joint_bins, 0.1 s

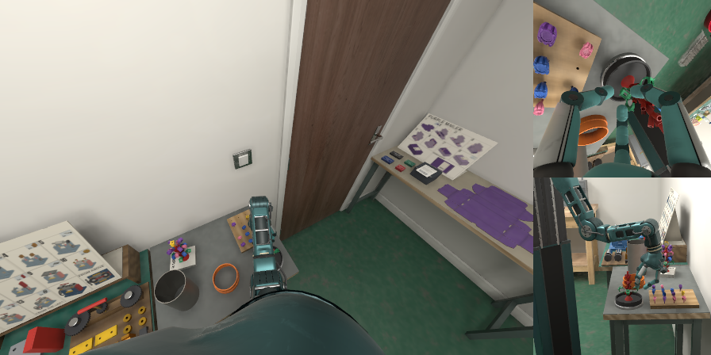R joints -26 20 82 5 -89 160, 425 153 91, -30 -33 -90, -61 -65 44, 29, tips 0 -23 153, 20 12 153, -20 11 153. Torso joints 835. Base. Head 20 47. Camera 105 27 880, 64 23 -73, 34 -94 0

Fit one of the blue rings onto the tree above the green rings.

129 125 134 135 131 124 51 128 128 128 128 128 128 128 128 128 128 128 128 128 128 128
